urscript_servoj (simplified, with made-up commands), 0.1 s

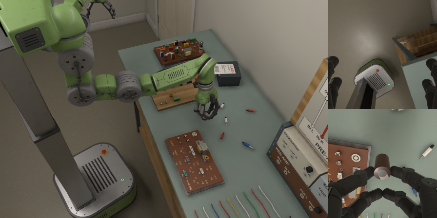R joints 22 -7 74 38 29 -124 23, 499 -431 125, -1 -25 -97, 100 -8 1, 19, tips 19 -17 147, 18 18 146, -18 7 143, -18 -7 143. L joints 35 -12 94 28 125 142 -126, 441 447 191, 0 0 -100, 80 -60 0, 126, tips 18 74 147, 18 -74 147, -18 -74 147, -18 74 147. Torso joints 799. Base. Camera -103 -962 1124, 36 52 -77, 82 -58 -1
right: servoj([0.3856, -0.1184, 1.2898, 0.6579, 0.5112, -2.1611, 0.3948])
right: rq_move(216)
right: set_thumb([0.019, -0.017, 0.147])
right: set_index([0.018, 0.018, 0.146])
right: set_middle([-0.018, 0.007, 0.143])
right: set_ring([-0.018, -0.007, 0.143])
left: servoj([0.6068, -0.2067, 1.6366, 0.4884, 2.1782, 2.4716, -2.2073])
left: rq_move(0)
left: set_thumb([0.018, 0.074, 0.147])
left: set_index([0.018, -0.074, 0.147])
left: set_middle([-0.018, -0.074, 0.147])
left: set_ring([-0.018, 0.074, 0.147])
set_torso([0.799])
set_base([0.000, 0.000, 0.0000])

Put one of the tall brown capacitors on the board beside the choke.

right: servoj([0.5274, -0.1093, 1.3066, 0.6311, 0.5099, -2.1812, 0.4521])
right: rq_move(245)
right: set_thumb([0.019, -0.008, 0.143])
right: set_index([0.018, 0.004, 0.141])
right: set_middle([-0.018, 0.004, 0.142])
right: set_ring([-0.018, -0.004, 0.142])
left: servoj([0.6062, -0.2076, 1.6373, 0.4890, 2.1775, 2.4713, -2.2068])
set_base([0.000, 0.000, -0.0001])
